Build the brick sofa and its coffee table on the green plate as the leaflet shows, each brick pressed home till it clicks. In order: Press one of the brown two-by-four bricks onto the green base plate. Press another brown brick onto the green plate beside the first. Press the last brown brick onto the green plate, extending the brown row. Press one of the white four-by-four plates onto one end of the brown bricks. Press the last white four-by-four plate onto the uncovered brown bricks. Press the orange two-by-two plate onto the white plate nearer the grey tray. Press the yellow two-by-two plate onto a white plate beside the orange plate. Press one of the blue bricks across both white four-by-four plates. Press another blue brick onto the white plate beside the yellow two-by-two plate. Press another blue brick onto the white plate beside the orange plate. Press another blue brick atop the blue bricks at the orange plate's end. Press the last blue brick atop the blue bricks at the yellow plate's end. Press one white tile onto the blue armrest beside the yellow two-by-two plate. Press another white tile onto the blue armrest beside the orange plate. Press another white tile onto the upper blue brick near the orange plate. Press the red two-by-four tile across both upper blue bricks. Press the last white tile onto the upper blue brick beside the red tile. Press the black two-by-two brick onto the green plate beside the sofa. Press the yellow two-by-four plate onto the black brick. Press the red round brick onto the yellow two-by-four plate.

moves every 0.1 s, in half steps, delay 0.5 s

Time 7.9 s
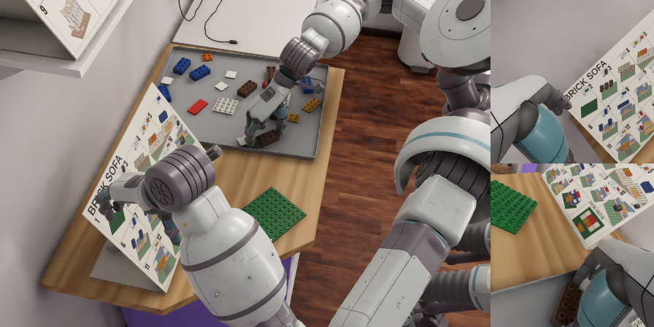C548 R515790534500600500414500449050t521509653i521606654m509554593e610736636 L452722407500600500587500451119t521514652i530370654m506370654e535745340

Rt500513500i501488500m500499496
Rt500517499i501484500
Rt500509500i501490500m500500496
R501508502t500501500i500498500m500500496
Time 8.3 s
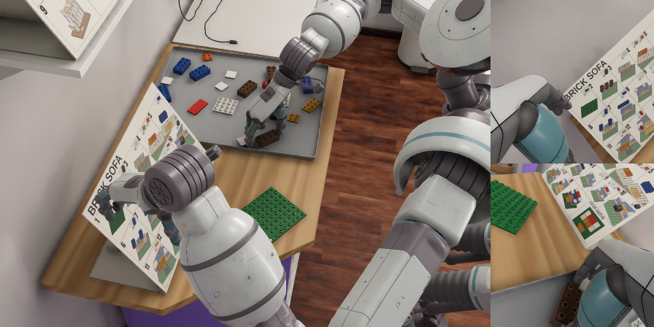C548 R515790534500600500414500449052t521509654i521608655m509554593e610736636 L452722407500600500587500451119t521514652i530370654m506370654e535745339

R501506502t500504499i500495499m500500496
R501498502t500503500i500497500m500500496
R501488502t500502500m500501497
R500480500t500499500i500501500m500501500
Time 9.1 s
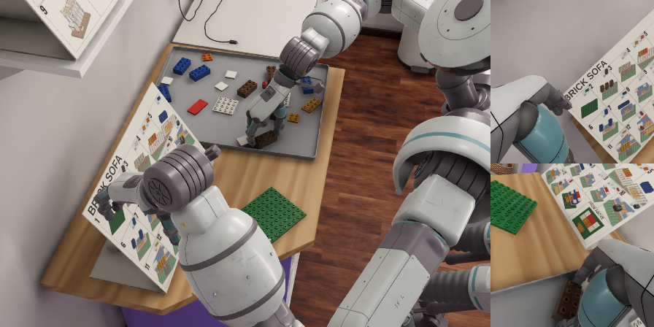C548 R515790534500600500414500449037t521519653i522599655m509554585e610736636 L451722407500600500587500451119t521514652i530370654m506370654e535745339

hold
R500500500
Rt500499500i500499500m500500502
Rt500498500i500501500
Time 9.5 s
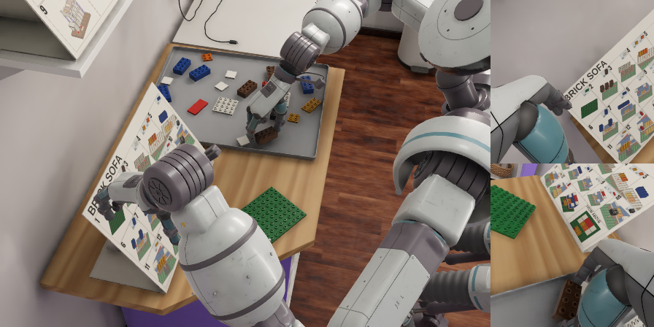C548 R515786534500600500414500449039t521517653i521600655m509554587e610734636 L451722407500600500587500451119t521514652i530370654m506370654e535745339

hold
Rt500502500i500499500
R501500497507500505500t500506500i500495500
R503502494517498509500t500501500i500499500
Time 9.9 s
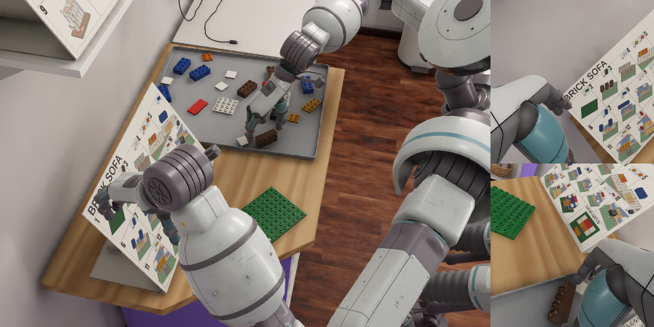C548 R515786534500600500414500449050t521509653i521607655m509554591e610733637 L451722407500600500587500451119t521514652i530370654m506370654e535745339

R506502490524498514500t500504500i500496500
R507502487530500517500t500499500i500501500
R507502487531500519500
R507502487532498521500
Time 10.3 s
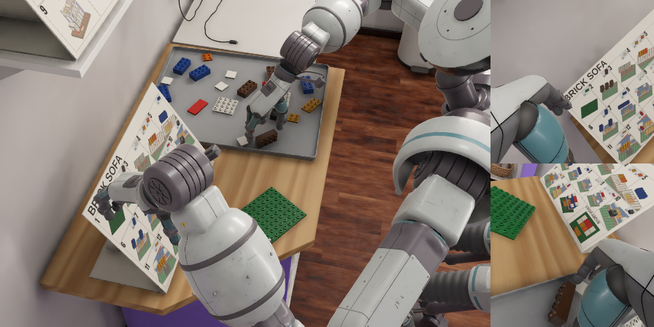C548 R515786534500600500414500449052t521508653i521607655m509554592e610733636 L451722407500600500587500451119t521514652i530370654m506370654e535745339

R507504487534498520500e455488477
R508506486534500520500e450490473
R507506487535500522500e448496469
R508506489535500522500e447498468
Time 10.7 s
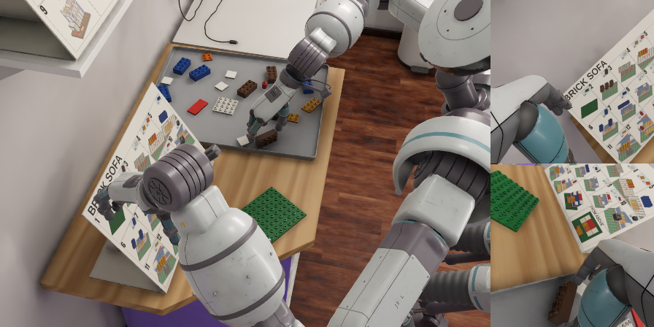C548 R515786533491598515414500449045t521512653i521603655m509554592e606732635 L451722407500600500587500451119t521514652i530370654m506370654e535745339

R508508489531498519500e449496467
R506506490528498517500e455500468
R505504493520500512500e466502476
R503502496513500507500
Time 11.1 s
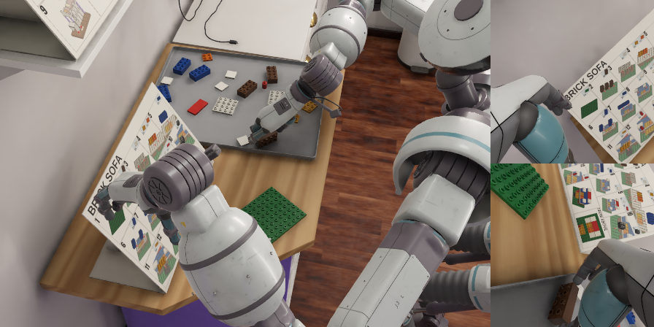C548 R516786532477590537415500448047t521511653i521605655m509554592e597730630 L451722407500600500587500451119t521514652i530370654m506370654e535745339

R501502497506500503500
R500502500
hold
hold
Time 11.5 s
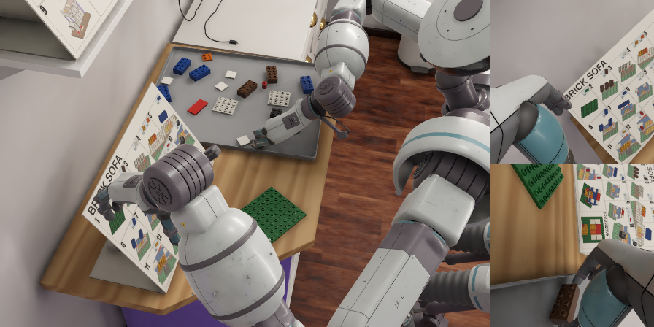C548 R517787530465576555415499447047t521511653i521605655m509554592e587730624 L451723407501600500587499451119t521514652i530370654m506370654e535745339

hold
hold
R500502500t500504500i500497500
R500506500t500505500i500495500
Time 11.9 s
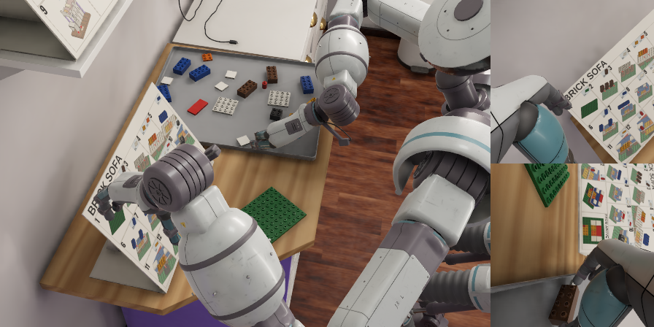C548 R517787530462571560415500447047t521511653i521605655m509554592e584730622 L451722407500600500587500451119t521514652i530370654m506370654e535745339

R500506500t500505500
R500504500t500504500i500495500
R500502500t500504500i500495500
Rt500504500i500495500
Rt500501500i500498500
Rt501507499i501493499m500500498
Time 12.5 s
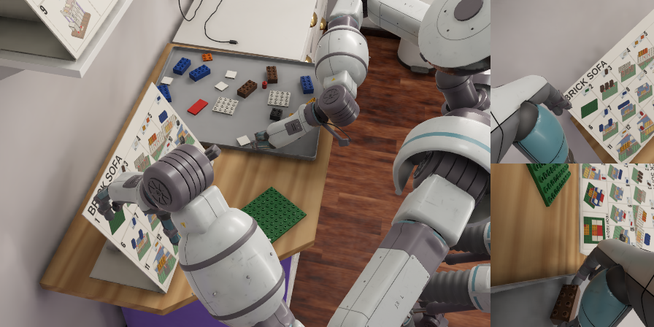C548 R517788530463571560415500447042t521515653i521601655m509554592e585730622 L451722407500600500587500451119t521514652i530370654m506370654e535745339

R500496500t501512499i502488499m500499496
R500490500t501514498i502486498
R499482503496502497500t501515498i502485498m500500496
R499478503492506493500m500500496
R500476504482508489500m500500496
R500480504476510486500m500500496e523492517
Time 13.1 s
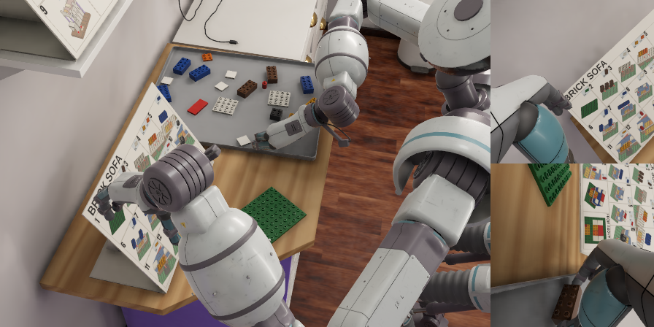C548 R517788530463571560415500447038t521517653i521598655m509554592e585731622 L451722407500600500587500451119t521514652i530370654m506370654e535745339

R499486507471514484500e527496519
R499490507471516484500m500500496
R500496509468514484500
R499498510466514485500
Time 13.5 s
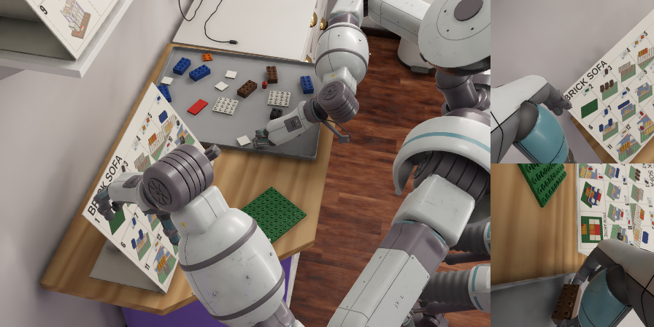C548 R517785530465573558414500449036t521518653i522597654m509554587e585729623 L451722407500600500587500451119t521514652i530370654m506370654e535745339

R501500511465514487500m500501498
R501500511466516489500
R501502511465516487500
R501502511465514487500m500502499e547520522
